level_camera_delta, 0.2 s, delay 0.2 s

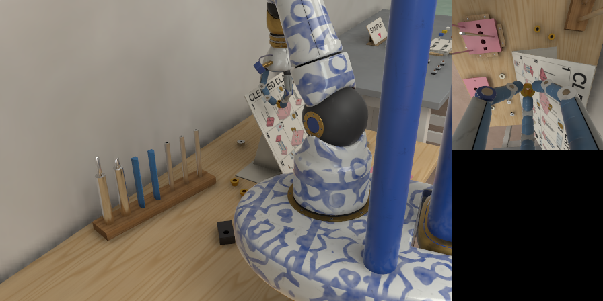R 117 529 1217, -1 100 0, -32 0 95, 18, tips 0 -17 146, 15 8 146, -15 9 146. Base. Camera 785, -2 48 87, 100 5 0

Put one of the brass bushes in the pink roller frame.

R501519498500500500485t500509496i489494495m510493494
